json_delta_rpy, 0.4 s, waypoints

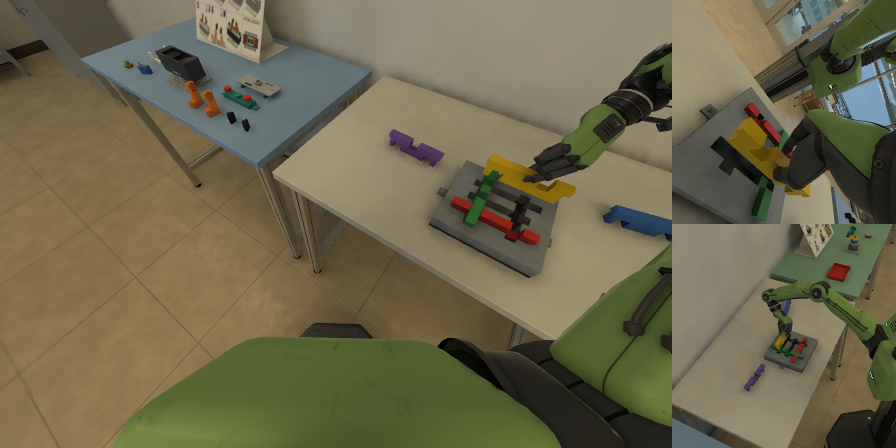R 467 -415 964, 20 36 -91, -81 59 6, 6, tips 15 31 124, 16 62 125, 6 44 66, -10 38 59. Base. Camera 118 1 1321, 51 1 -86, 2 -100 0

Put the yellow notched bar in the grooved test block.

{"arm": {"position": {"x": 0.1, "y": -0.3, "z": -6.2}, "rotation": {"roll": -0.1, "pitch": 0.0, "yaw": -0.2}, "grip": 0.00, "thumb": {"thumb_x": 4.3, "thumb_y": 31.3, "thumb_z": -13.7}, "index": {"index_x": 5.3, "index_y": -30.9, "index_z": -14.9}, "middle": {"middle_x": -0.1, "middle_y": -0.1, "middle_z": 1.2}, "ring": {"ring_x": 0.0, "ring_y": -0.1, "ring_z": 0.0}}}
